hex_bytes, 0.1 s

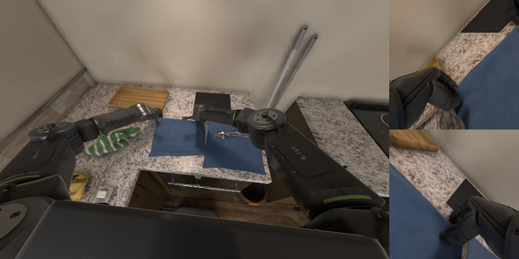R 19 615 501, 0 100 0, 5 0 100, 27, tips 12 18 104, 18 58 105, 3 58 105, -10 58 102, -24 60 92. L -212 615 514, 1 100 5, -20 5 -98, 10, tips 13 -28 104, 17 -50 105, 3 -51 105, -11 -51 102, -23 -53 92. Base. Head 6 54. Camera 1542, 0 81 58, 100 0 0

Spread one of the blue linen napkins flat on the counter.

7FE80A80480080080088E7FF7E57FD8008218008008228008008218007FF820800800800800800800800BE48018148057F67EF8008007EF801800800800800800800800800800800800
